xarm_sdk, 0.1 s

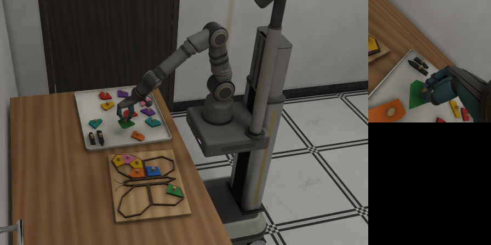R 491 38 880, 0 -1 -100, 97 -25 1, 5, tips 13 29 104, 20 48 106, 5 45 105. Base. Camera 794 1642 2053, -27 -76 -59, -96 29 6
arm.set_servo_cartesian([491.0, 38.0, 880.2, 179.7, 0.3, 75.5])
arm.set_gripper_position(51)
arm.move_thumb(12.7, 28.9, 104.1)
arm.move_index(20.1, 47.7, 105.7)
arm.move_middle(5.2, 44.9, 105.1)
base.move(0.0, 0.0, 0.0)

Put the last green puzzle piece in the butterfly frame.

arm.set_servo_cartesian([469.1, 111.3, 880.0, 179.6, -0.2, 96.5])
arm.set_gripper_position(0)
arm.move_thumb(13.0, 35.2, 102.4)
arm.move_index(19.1, 44.1, 104.5)
arm.move_middle(5.1, 43.1, 103.9)
base.move(0.1, -0.1, 0.0)
